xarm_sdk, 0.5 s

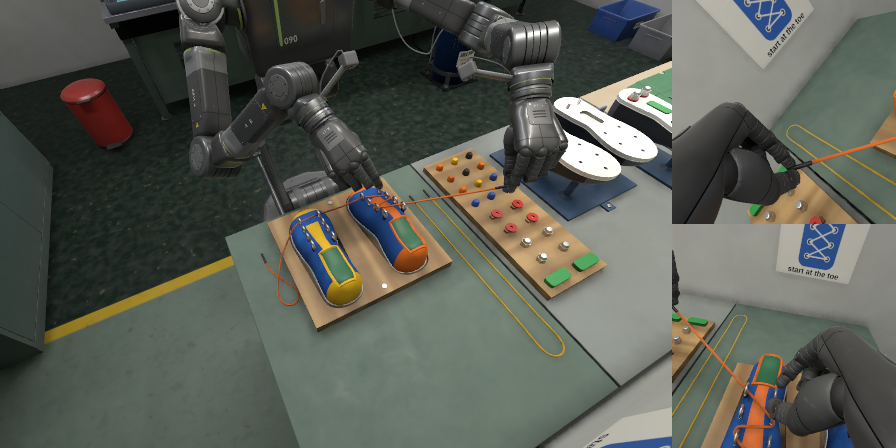R 560 -71 161, 26 46 -85, 96 -18 20, 4, tips 15 33 124, 16 60 125, 6 44 74, -10 40 66, -21 39 60. L 691 131 168, 21 -9 -97, -87 44 -23, 0, tips 16 -38 125, 17 -54 126, 6 -43 68, -10 -41 61, -21 -40 55. Base. Camera 927 -317 604, -56 24 -80, 45 89 -4
right.set_servo_cartesian([560.2, -71.3, 161.0, 166.7, -29.6, 86.0])
right.set_gripper_position(36)
right.move_thumb(15.1, 33.1, 124.4)
right.move_index(15.5, 60.4, 125.3)
right.move_middle(6.1, 44.0, 74.0)
right.move_ring(-9.6, 40.4, 66.1)
right.move_little(-20.9, 38.7, 59.9)
left.set_servo_cartesian([690.7, 131.1, 168.3, -167.0, 0.7, -116.6])
left.set_gripper_position(0)
left.move_thumb(15.5, -37.7, 124.8)
left.move_index(16.8, -53.5, 126.0)
left.move_middle(6.3, -43.2, 68.3)
left.move_ring(-9.9, -41.3, 60.9)
left.move_little(-21.3, -40.0, 55.1)
base.move(0.0, 0.0, 0.0)

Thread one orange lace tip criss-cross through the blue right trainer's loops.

right.set_gripper_position(39)
right.move_thumb(15.1, 33.2, 124.4)
right.move_index(15.2, 60.5, 125.2)
right.move_middle(6.0, 44.0, 74.1)
right.move_ring(-10.2, 40.6, 65.4)
right.move_little(-20.7, 38.6, 60.0)
left.set_servo_cartesian([711.0, 151.2, 180.8, -166.7, 1.8, -120.6])
left.move_thumb(16.5, -43.5, 123.2)
left.move_index(17.5, -48.4, 124.4)
left.move_middle(6.3, -43.2, 68.2)
left.move_ring(-9.9, -41.5, 60.8)
left.move_little(-21.0, -40.1, 55.1)
